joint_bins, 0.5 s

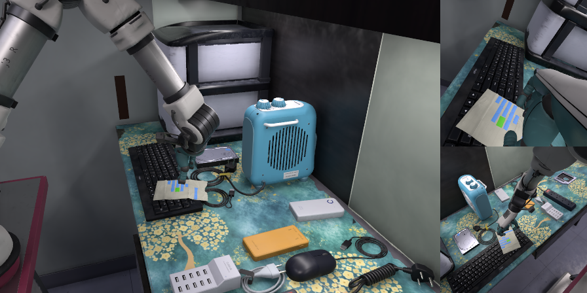R joints -30 34 -25 119 74 54 -124, 721 103 73, -15 4 -99, 21 98 1, 26, tips 16 18 107, 16 75 108, 6 44 74, -10 40 66. Camera 544 -717 567, 30 85 -43, 94 -33 1

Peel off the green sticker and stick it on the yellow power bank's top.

129 140 132 131 144 127 105 69 128 128 128 128 128 128 128 128 128 128 128 128
